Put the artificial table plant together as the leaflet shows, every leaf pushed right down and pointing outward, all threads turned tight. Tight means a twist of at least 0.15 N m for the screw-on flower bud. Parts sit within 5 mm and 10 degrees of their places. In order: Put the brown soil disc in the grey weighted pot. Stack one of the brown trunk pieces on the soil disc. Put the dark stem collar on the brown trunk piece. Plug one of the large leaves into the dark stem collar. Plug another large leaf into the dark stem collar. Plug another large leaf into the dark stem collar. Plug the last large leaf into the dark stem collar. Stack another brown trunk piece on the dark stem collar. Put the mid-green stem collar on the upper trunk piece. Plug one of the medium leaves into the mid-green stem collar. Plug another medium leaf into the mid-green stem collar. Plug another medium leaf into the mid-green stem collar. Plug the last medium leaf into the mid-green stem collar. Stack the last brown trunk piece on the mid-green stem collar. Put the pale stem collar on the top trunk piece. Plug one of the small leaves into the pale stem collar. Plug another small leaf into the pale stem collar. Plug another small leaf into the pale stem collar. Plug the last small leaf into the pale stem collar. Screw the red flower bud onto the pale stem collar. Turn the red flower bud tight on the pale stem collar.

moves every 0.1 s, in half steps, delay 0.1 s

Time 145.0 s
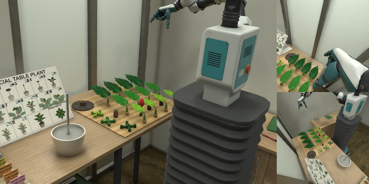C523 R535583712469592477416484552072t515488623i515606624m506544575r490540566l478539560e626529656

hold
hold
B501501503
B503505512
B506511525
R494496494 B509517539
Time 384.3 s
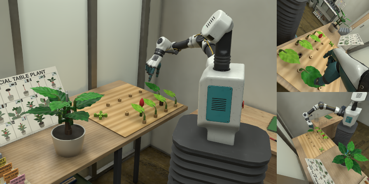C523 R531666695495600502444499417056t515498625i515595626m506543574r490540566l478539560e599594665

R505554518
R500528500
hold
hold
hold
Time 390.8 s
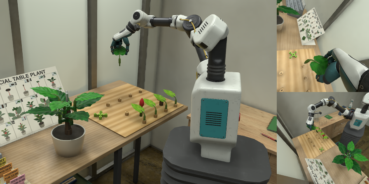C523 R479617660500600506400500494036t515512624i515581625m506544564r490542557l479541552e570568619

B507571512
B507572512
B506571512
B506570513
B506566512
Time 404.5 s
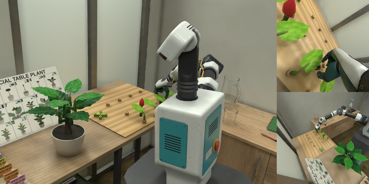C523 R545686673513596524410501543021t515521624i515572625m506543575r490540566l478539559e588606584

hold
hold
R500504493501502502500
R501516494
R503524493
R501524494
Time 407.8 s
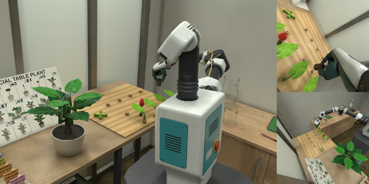C523 R536656668510596526408499539008t515530624i515562625m507544564r490541557l478541552e593597581

R408416419498478501500
R415416412498478501500
R420416404498480501500
R427416397500480500500
R434418393500480500500
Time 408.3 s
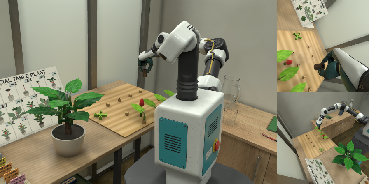C523 R514636649506596527403500522008t515530624i515562625m507545564r490542556l478542551e591584578

R442422387500482500500
R450424380498482501500
R458428375498484501500
R465432371498484501500
R473438368498486501500
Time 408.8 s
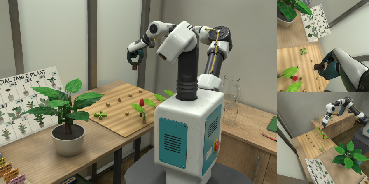C523 R501619625503596528400500509008t515530624i515562625m507545564r490542556l478542551e591570570

R481446370498486501500
R489454379498490501500
R494466397498492501500
R498476423498494501500
R500486452
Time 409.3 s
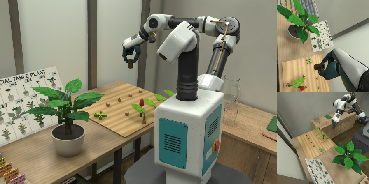C523 R495606593500596528400500498008t515530624i515562625m507545564r490542556l478542551e595559560

R500492478
hold
hold
hold
hold
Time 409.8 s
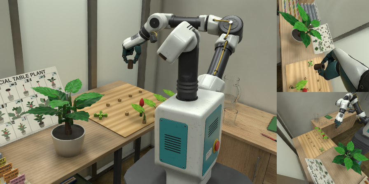C523 R496605587499596528400500496008t515530624i515562625m507545564r490542556l478542551e596557558

R499498498
R500498500
hold
R499498498
hold
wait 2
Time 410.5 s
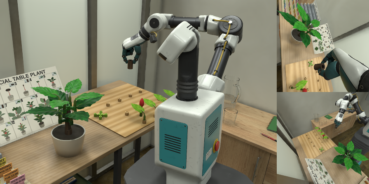C523 R495605587499596527400500496008t515530624i515562625m507545564r490542556l478542551e595557558

B500499506
B501496517
B503494530
B504491542
B505489553
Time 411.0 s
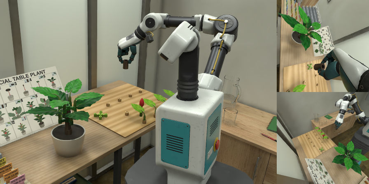C523 R488605585497596527401500490008t515530624i515562625m507545564r490542556l478542551e591558562

B506488563
B507487570
B507485574
B507485576
B507485577
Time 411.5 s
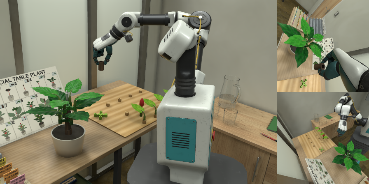C523 R460605575490596526406500466008t515530624i515562625m507545564r490542556l478542551e567557576

R501496497 B507485575
B506486569
B506488561
B505489553
B504492541
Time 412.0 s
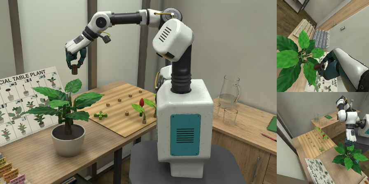C523 R434605558484596522418500443008t515530624i515562625m507545564r490542556l478542551e537557586

Rt504523492i504479492m500500499r499501500 B502494529
B501497515
hold
hold
hold
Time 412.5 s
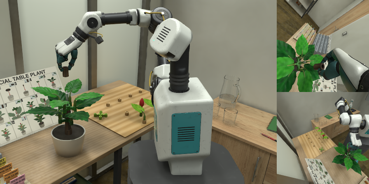C523 R428605551483596521422500437008t517530624i517562625m507545563r489543556l478542551e526557587

hold
hold
R504506488
R509516473
R514532458501498502500
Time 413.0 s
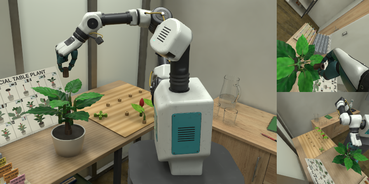C523 R429606550483596521422500437008t517530624i517562625m507545563r489543556l478542551e526557588

R514542455
R511544469502498503500
R505538485502498503500
R502522496500498504500
hold
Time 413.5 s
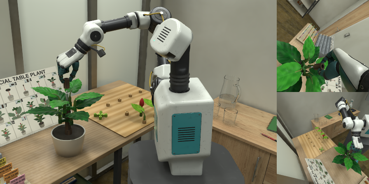C523 R431615544481596522423499436008t517530624i517562625m507545563r489543556l478542551e525557587

hold
hold
hold
R501500497
R501504497502502499500
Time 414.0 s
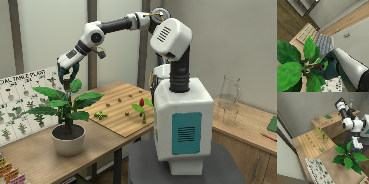C523 R431616544479595522423498436008t517530624i517562625m507545563r489543556l478542551e525558588

R502506496
R502504496
R502504496
R501504497
R501504497
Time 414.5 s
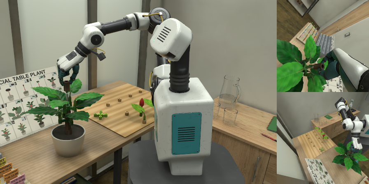C523 R431618544480595523423499437008t517530624i517562625m507545563r489543556l478542551e524558588

R501504497
R502504496
R502506496
R501506497
R502506499
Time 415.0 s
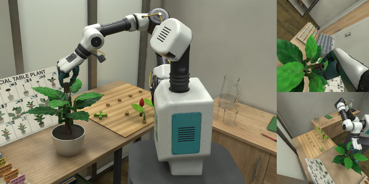C523 R431620544480595523423499437008t517530624i517562625m507545563r489543556l478542551e524558588

R502506499
R502508499
R501508497
R502506496
R502504496
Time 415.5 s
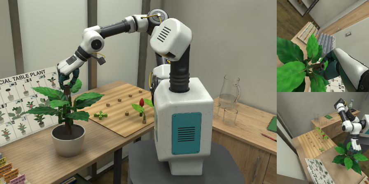C523 R431623544480595523423499437008t517530624i517562625m507545563r489543556l478542551e523560589

hold
hold
hold
R501510497496500498500
R500522500490500492500
R497528502475500480500
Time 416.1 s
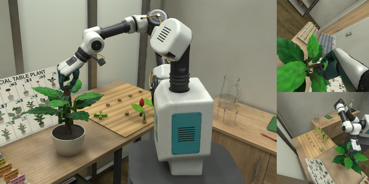C523 R431624544480596522423499437008t517530624i517562625m507545563r489543556l478542551e522560590

R494524506461500468500
R493524507451498460500
R493524507452498462500
R496530505462500470500
R498532501474500478500
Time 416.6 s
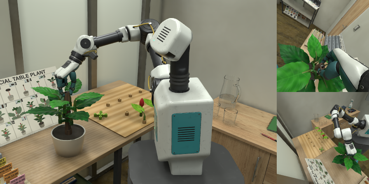C523 R430631544502600496423499436008t516530624i517562625m507545563r489543556l478542551e515573597

R500522500486500490500
R501508497495500496500
hold
hold
Rt502518494i501484494
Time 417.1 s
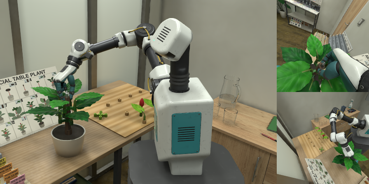C523 R430636544515597480423499436008t516530624i517562625m507545563r489543556l478542551e512577598

Rt501506499i500494499
Rt500499500i500501500
Rt500497500i501503500
Rt500495500i501505500
Rt499492500i500509500m500499505r500500503l501498504
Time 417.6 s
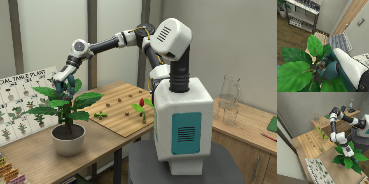C523 R430636544515597480423499436012t516528625i516565626m507545563r489543556l478542551e512577598

Rt499494500i499507500m500498507r500499504l500499503
Rt499497500i499503500m500499509r500498507l501498506
Ri499500500l500500503
Rm500501504r500501503l500500503
R502494499r500500502l500500502
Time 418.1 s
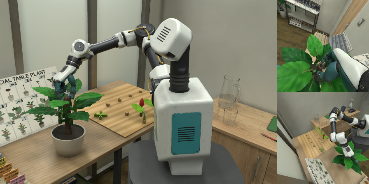C523 R430636544515597480423499436022t515521625i516572626m507543572r490541563l478540557e512577598

R499478503
R495456508r500499502
R491430513l501500501
R490412518501496502500
R510412531501474502500
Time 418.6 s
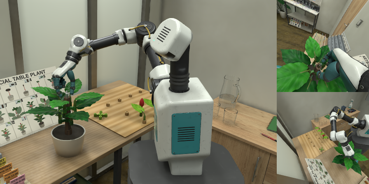C523 R429629546515597480423499436022t515521625i515572626m507544574r490540566l478540559e513574597

R538428545504450502500
R563456550502430503500
R576484549502422503500
R584502546502418503500
R586506545503418505500
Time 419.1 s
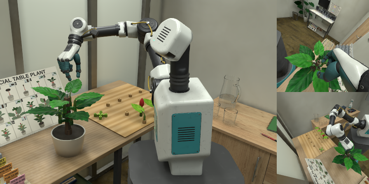C523 R438616556519598489454498411022t515521625i515572626m507544574r490540566l479540559e514572596

R585506543503418505500
R585508543500418504500
R584510546500418504500
R577516550503418508500
R556532554504420514500
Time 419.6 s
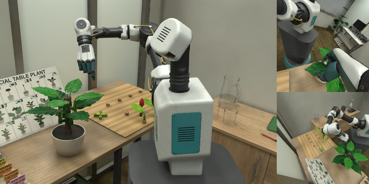C523 R455618567517599501513499401022t515521625i515572626m507544574r490540566l479540559e517577600

R530548559506422520500
R504562562508424523500
R487570565509424525500
R478572566508426523500
R476570567508424521500
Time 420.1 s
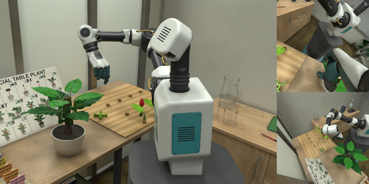C523 R463628582497599510570509429022t515521625i515572626m507544574r490540566l479540559e519584603

R479566568508422516500
R482562568509422511500
R486556568508422505500
R489554569509420499500
R492550569509420492500
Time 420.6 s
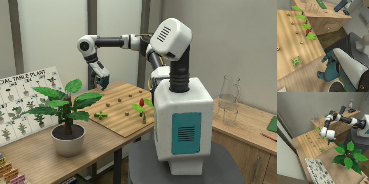C523 R457646600477597505597524491022t515521625i515572626m507544574r490540566l479540559e518590605

R496548569509420487500
R501544568509420480500
R504546566509424477500
R506564562509430473500
R506584553508440476500
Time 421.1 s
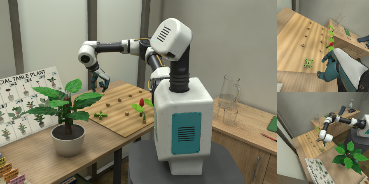C523 R456658617488599498584512553022t515521625i515572626m507544574r490540566l479540559e518595606

R505594535505462482500
R504594514503482493500
R502588503502494499500
R502582499
R501566497
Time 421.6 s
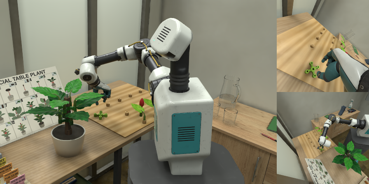C523 R457680625500600499566500575022t515521625i515572626m507544574r490540566l479540559e512597605

R501552497
R502528499500500500500
R503510498
hold
hold
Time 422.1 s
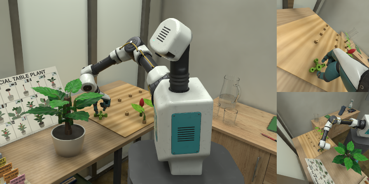C523 R457691625501600500566500575022t515521625i515572626m507544574r490540566l479540559e503595602

hold
R502506499
R502518499501500502500
R502526499
R502524499
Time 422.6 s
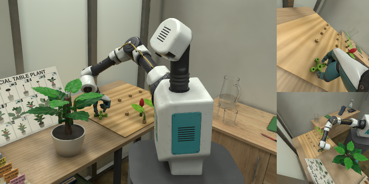C523 R457693625500600500566500575022t515521625i515572626m507544574r490540566l479540559e501595601

R502514499
hold
R503496498
hold
hold
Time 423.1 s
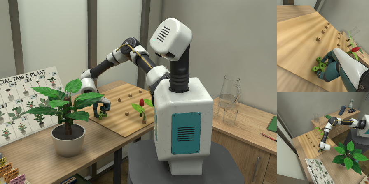C523 R457697625500600500566500575022t515521625i515572626m507544574r490540566l479540559e499595600

Rt500506500i500495500
hold
Rt500505500i500494500
Rt500505500i500494500
Rt500505500i500494500
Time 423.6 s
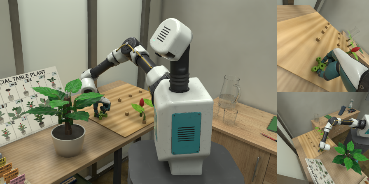C523 R457697625500600500566500575013t515527625i515566626m507544574r490540566l479540559e499595600

Rt500501500i500498500
Rt500508497i501491497m500500499r500500499
Rt501517495i503482494m500500497r500500497l500500497
Rt502523492i504477491
Rt502523492m500500497r500500497
R503488498t503524492m500500497r500500497l501501498
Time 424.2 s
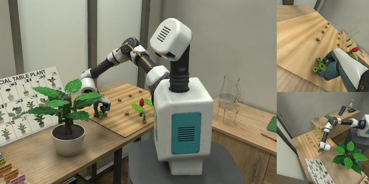C523 R457697625500600500566500575010t515529624i516563625m507544571r490540563l478540557e499595600

R503472498t503523492m500500497l501501498
R503446498m500500497r500500497l501501498
R502420499
R503400498t504523492m500500497r500501497l500500498
R502386496500502500500
